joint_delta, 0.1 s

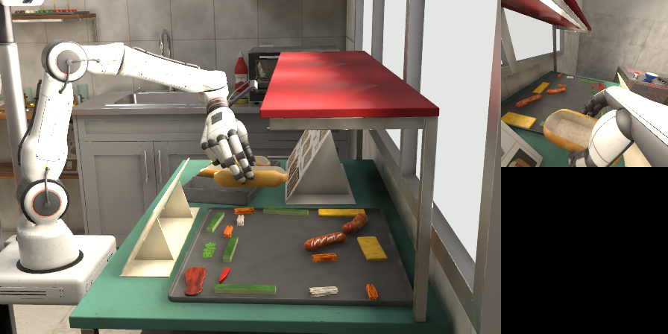R joints -32 9 101 -81 104 116, 592 93 108, 44 -15 -89, -13 -99 10, 84, tips 21 12 177, 34 118 178, 9 117 178, -15 61 79, -31 60 72. Torso joints 341. Base. Camera 720 -1406 540, -8 96 -27, 100 8 -2

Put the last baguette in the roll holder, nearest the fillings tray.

R449506481513563498486t500510500i500494500m500497499r500500500l501500500 B500500500
